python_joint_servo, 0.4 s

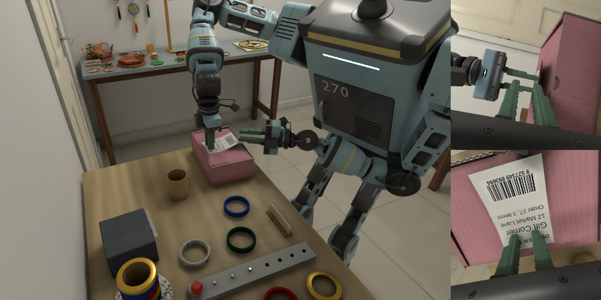R joints -38 136 40 114 97 -55 78, 451 -267 88, 0 0 -100, 33 95 0, 19. L joints 23 -4 -61 106 -37 -21 122, 352 -211 109, 66 -75 0, 0 0 -100, 20. Torso joints 420. Base. Camera 941 409 626, -53 -64 -56, -77 64 0
right.servo_j([-0.658, 2.374, 0.696, 1.991, 1.693, -0.965, 1.368])
right.gripper.move(0.019)
left.servo_j([0.410, -0.062, -1.061, 1.845, -0.640, -0.366, 2.124])
left.gripper.move(0.020)
torso.move(0.420)
base.move(0.000, 0.000, 0.000)

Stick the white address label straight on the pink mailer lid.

right.servo_j([-0.626, 2.365, 0.700, 2.018, 1.712, -0.988, 1.374])
left.servo_j([0.413, 0.096, -1.064, 2.019, -0.579, -0.414, 2.137])
